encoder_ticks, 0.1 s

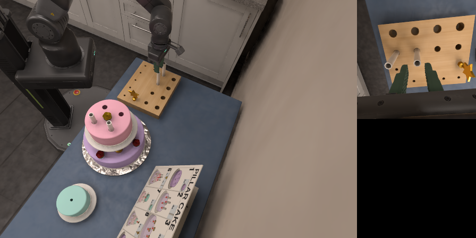R joints 8 34 98 0 48 22, 478 -124 153, -1 0 -100, -50 -87 0, 29. Torso joints 432. Base. Camera 427 -753 869, 14 46 -88, 99 -9 11
2137,2434,3167,2047,2595,2298,29,432,0,0,2048

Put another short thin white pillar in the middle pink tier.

2138,2438,3169,2049,2589,2295,29,432,0,0,2048
